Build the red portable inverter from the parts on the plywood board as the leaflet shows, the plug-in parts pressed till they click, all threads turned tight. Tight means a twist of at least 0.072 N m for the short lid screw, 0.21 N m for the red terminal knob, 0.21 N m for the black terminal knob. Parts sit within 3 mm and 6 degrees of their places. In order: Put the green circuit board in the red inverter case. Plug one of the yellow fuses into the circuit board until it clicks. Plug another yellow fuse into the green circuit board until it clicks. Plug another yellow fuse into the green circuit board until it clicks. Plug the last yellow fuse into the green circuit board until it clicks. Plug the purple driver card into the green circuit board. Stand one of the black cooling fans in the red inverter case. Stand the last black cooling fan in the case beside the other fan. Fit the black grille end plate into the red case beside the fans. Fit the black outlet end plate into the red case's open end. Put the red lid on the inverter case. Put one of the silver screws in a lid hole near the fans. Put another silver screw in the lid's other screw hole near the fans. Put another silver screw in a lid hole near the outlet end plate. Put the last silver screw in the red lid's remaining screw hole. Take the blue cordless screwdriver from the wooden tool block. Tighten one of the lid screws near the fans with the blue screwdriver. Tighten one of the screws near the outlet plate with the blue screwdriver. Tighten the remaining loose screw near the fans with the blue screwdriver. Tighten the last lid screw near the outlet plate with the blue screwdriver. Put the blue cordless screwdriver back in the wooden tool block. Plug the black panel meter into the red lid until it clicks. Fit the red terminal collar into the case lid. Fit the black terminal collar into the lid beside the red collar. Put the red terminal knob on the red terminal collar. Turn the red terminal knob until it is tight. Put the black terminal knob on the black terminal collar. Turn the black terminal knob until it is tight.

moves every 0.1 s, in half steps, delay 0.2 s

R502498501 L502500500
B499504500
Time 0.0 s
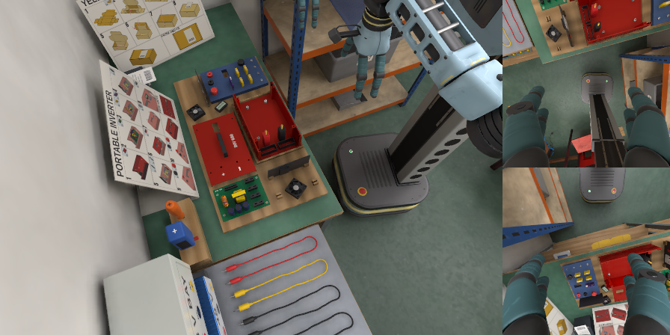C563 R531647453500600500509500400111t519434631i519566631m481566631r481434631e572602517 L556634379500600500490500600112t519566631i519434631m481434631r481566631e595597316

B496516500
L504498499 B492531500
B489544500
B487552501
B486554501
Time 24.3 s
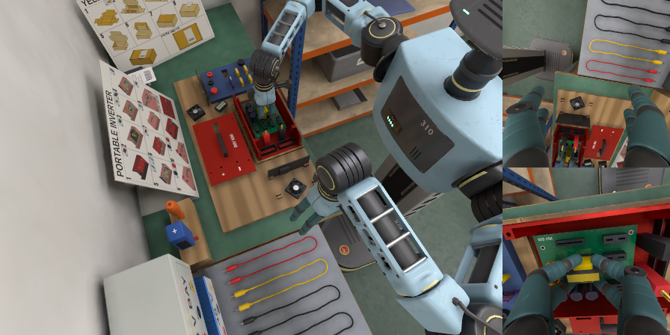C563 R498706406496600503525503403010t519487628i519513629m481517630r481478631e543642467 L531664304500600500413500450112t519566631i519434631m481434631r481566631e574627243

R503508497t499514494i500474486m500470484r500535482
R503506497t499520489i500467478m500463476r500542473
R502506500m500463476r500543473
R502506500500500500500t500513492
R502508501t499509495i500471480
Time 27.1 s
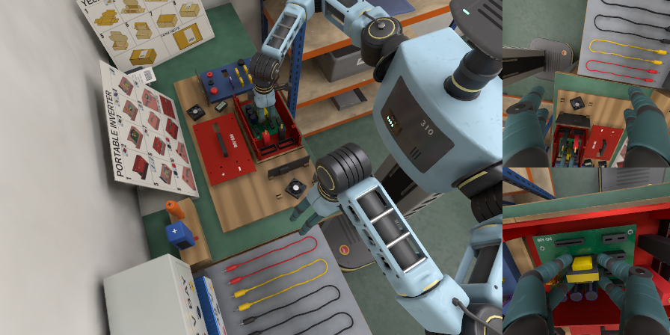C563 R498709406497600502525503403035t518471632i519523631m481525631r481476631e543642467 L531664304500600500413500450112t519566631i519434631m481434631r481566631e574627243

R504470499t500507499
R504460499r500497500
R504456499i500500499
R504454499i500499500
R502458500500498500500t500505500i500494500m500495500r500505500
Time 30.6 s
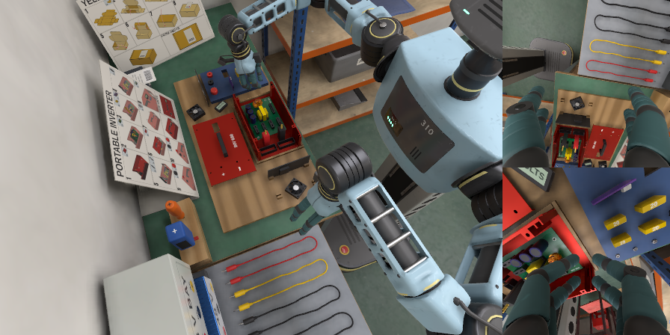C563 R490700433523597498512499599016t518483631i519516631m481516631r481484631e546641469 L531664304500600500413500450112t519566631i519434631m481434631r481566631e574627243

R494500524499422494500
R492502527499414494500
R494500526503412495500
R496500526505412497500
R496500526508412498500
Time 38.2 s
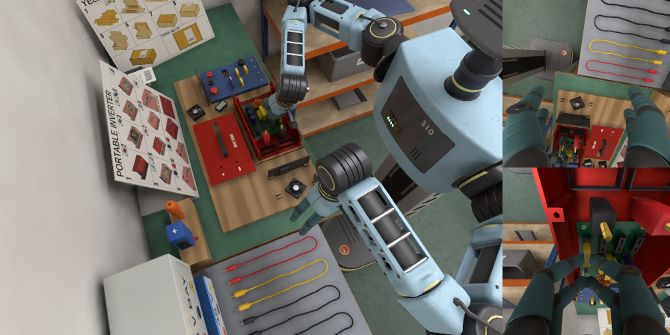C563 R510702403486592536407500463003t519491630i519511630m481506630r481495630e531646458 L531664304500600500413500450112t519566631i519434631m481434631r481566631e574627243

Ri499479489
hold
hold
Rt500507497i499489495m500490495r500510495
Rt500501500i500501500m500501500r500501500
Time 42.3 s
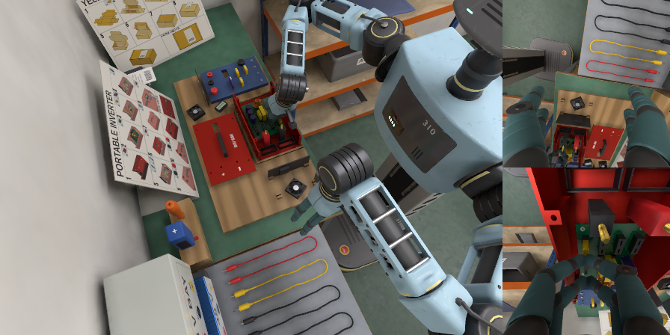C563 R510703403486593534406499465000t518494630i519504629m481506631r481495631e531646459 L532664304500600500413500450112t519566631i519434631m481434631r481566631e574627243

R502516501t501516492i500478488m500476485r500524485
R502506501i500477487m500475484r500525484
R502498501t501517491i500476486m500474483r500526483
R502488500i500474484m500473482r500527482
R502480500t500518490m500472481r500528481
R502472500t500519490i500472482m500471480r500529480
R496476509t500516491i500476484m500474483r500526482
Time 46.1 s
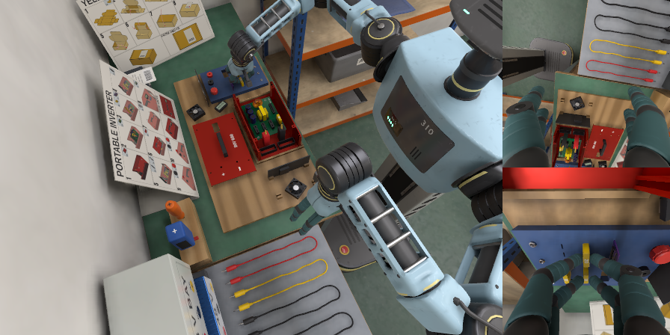C563 R477708449487593535407500464007t519489631i519512631m481511631r481489631e547641470 L531664304500600500413500450112t519566631i519434631m481434631r481566631e574627243

R502500500t500508496i500486494m500489494r500511494
Rt500515493i500479489m500482489r500518489
Rt500516493i500477488m500480488r500520488
R504494499t500515493
R504476499
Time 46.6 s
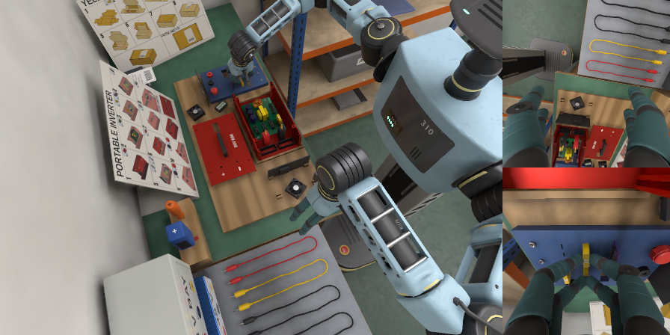C563 R477708449487593535407500464003t519490631i519510631m481505630r481495630e547641470 L531664304500600500413500450112t519566631i519434631m481434631r481566631e574627243

R503452497i500477488
R503430489
R508420473
R519434435
R528458398
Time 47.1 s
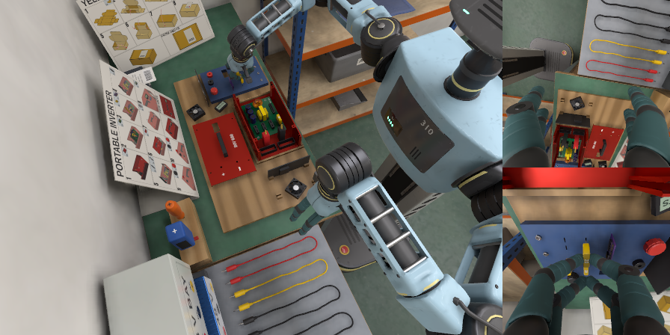C563 R477702449486593535407500464003t519491631i519510631m481505630r481495630e548640470 L531664304500600500413500450112t519566631i519434631m481434631r481566631e574627243

R537482369
R539496358e428512460
R540502356e421510450
R540502356
R541504358
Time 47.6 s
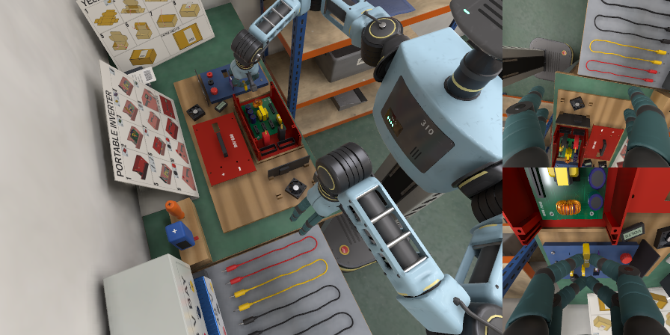C563 R483694425486593535407500464003t519491631i519510631m481505630r481495630e537642464 L531664304500600500413500450112t519566631i519434631m481434631r481566631e574626243

R540508362
R531522395
R520532433
R511532470
R506526490
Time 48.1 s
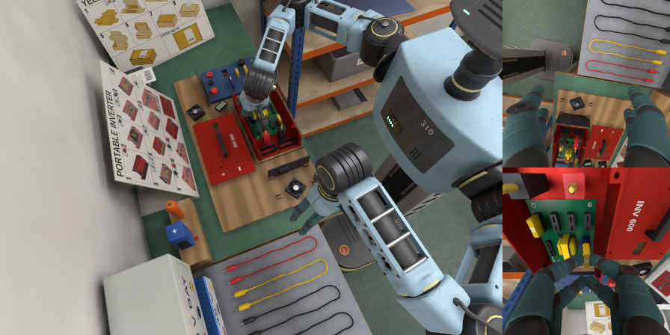C563 R489695399486592536407500464003t519491631i519510631m481505630r481495630e524645451 L531664303500600500413500450112t519566631i519434631m481434631r481566631e574626243

hold
R502506500
hold
R502500500
hold
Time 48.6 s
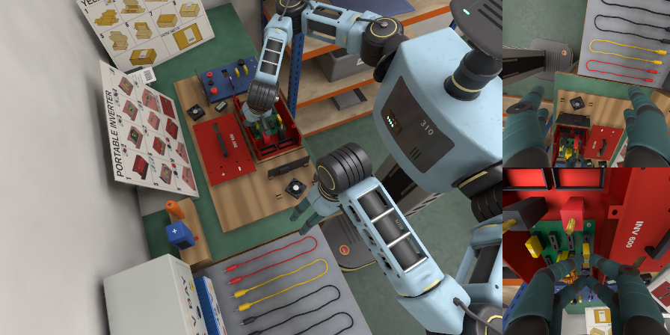C563 R491700396487593535407500464003t519491631i519510631m481505630r481495630e522647449 L531664304500600500413500450112t519566631i519434631m481434631r481566631e574626243

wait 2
R502502500498500500500
R502504500497500503500
R502506500
R502506501497498503500
R502506501497498503500
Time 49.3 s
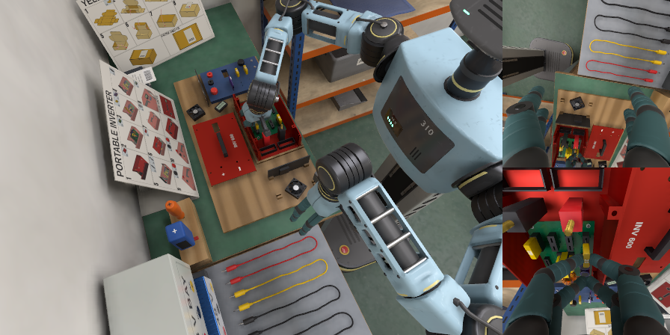C563 R490701395486593534407499464003t519491631i519510631m481505630r481495630e522647450 L531664304500600500413500450112t519566631i519434631m481434631r481566631e574627243

R502506501497498505500
R504506499497500505500
R504506499498500507500
R504506499498500507500
R502506501498500507500
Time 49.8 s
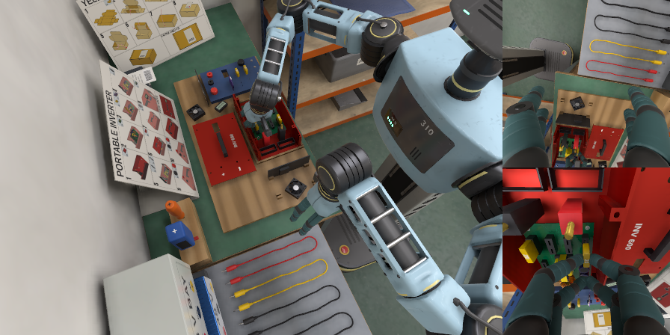C563 R490703396483593532407496464003t519491631i519510631m481505630r481495630e523647451 L531664304500600500413500450112t519566631i519434631m481434631r481566631e574627243

hold
R502504500499500502500
hold
hold
hold
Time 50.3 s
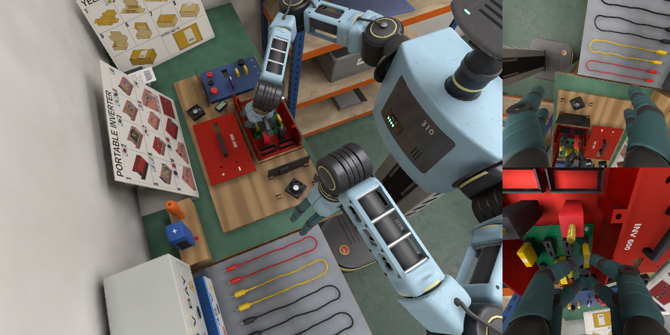C563 R491703395480593530407492464003t518491630i519510631m481505630r481495630e524647452 L531664304500600500413500450112t519566631i519434631m481434631r481566631e574627243

Rt500511495i500482491m500485492r500515492
Rt500504499i500494498m500495498r500505498
Rt500499500i500501500m500501500r500499500
Rt500497500i500503500m500503500r500497500
Rt500495500i500503500m500504500r500496500
hold
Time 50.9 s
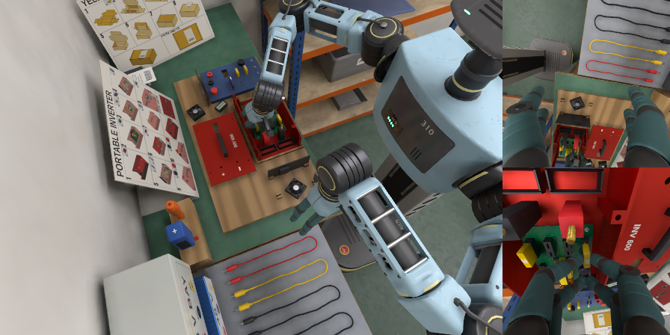C563 R491703395480593530407492464006t518490631i519512632m481507631r481493631e524647452 L531664303500600500413500450112t519566631i519434631m481434631r481566631e574627243

Ri500503500
Rt500501500i500503500
Rt500501500i500503500
R500494500503502497500i500504500
R500488500506502492500
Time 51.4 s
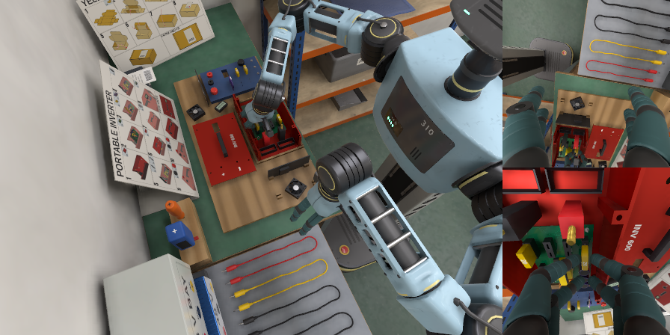C563 R491704395480593530407492464011t518486631i519513631m481510631r481490631e524647452 L531664304500600500413500450112t519566631i519434631m481434631r481566631e574627243

R498482499507502488500i500504501
R499482496507502488500
R500486498i500500501m500503500r500498500
Rt500499500i500498500r500497500
Rm500503500r500497500
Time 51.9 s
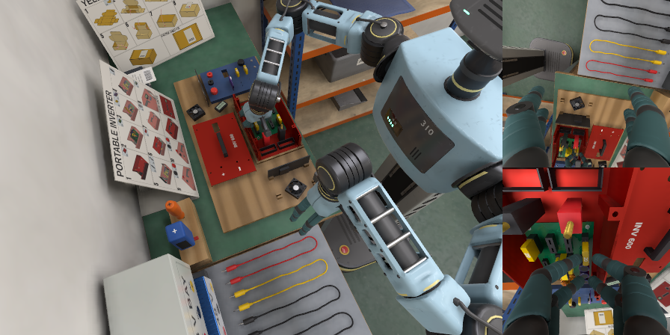C563 R490701395486593534406499465013t518487631i519517631m481510631r481490631e522647449 L531664303500600500413500450112t519566631i519434631m481434631r481566631e574627243

Rt500504500i500494499m500496500r500504500
Rm500496500r500504500
Ri500495500
Rt500504500i500495500m500496500r500504500
Rt500504500i500498500m500496500r500504500
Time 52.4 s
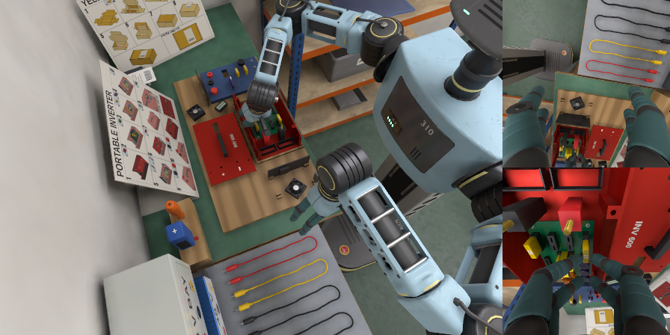C563 R490701396487593535406500465007t518489631i519512631m481510631r481490631e522647449 L531664304500600500413500450112t519566631i519434631m481434631r481566631e574626243

Rt500499500i500501500m500496500r500504500
Rt500505498i500491496m500493497r500507497
Ri500489495
R502500500t500506498i500489496m500493496r500507496
R502504500i500493498
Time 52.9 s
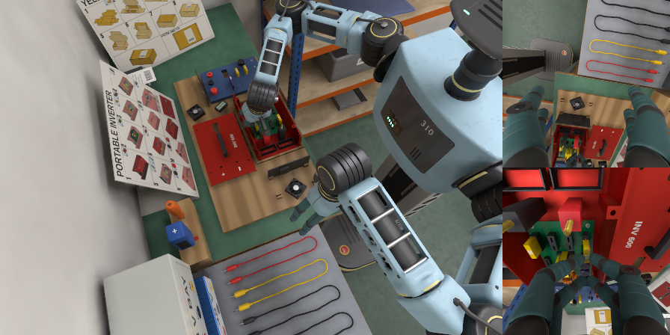C563 R490701395487593535406500465003t518491631i519511631m481507631r481493631e522647449 L531664304500600500413500450112t519566631i519434631m481434631r481566631e574627243

R502508500
R502512501
R502516501
R502516501m500493497
R502518501t500504498i500494498r500507497
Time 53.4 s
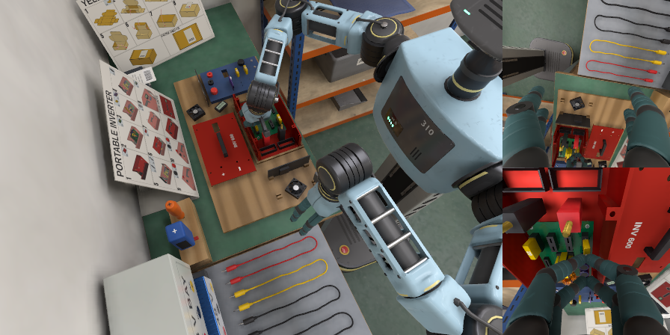C563 R490701395486593535406499465000t518493630i519506630m481506630r481494630e522647449 L531664303500600500413500450112t519566631i519434631m481434631r481566631e574626243

R502520501i500495498
R503522503i500495498
R501522504t500505498i500494498m500491496r500508496
R500524502t500507498i500493498m500490496r500510496
Rt500507497i500492497m500489495r500511495
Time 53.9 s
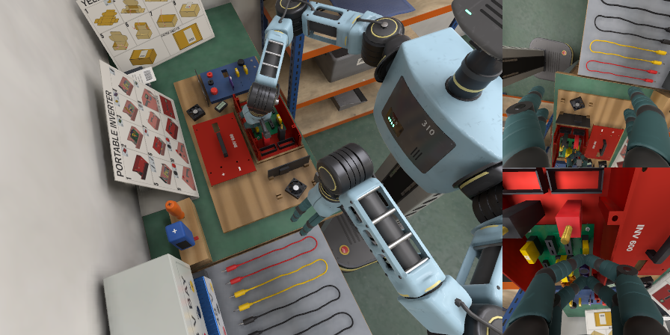C563 R490703395486593534406499465000t518493630i519505628m481506630r481494630e522648449 L532664303500600500413500450112t519566631i519434631m481434631r481566631e574627243

Rt500508497i500491497m500488494r500512494
Rt500509496i500490496m500487493r500513493
Rt501510496i500488496m500486493r500514493
Ri500487495m500485492r500516492
Rt501511495i500486494m500483491r500517491
R502512501
